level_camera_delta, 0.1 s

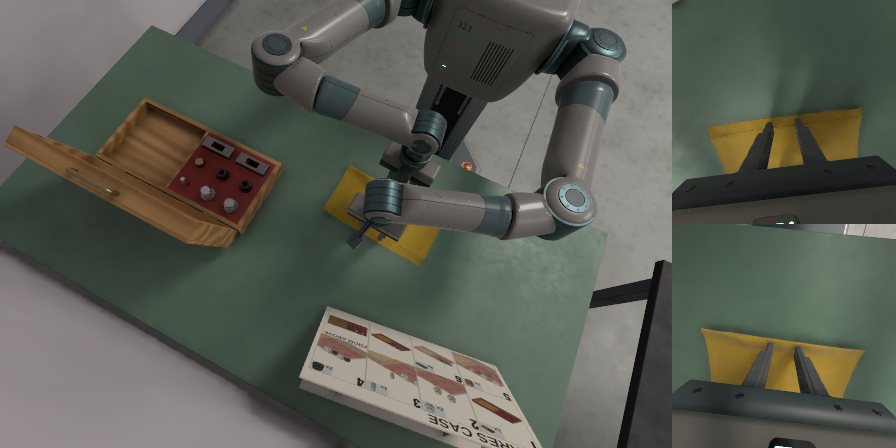R 194 874 397, -5 100 -7, 86 1 -51, 39. L 131 876 294, 7 99 11, -86 0 51, 39. Base. Camera 900, 4 94 33, 100 -4 0

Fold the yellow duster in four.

R499513499500500500500 L501513502500500500500 B500500500
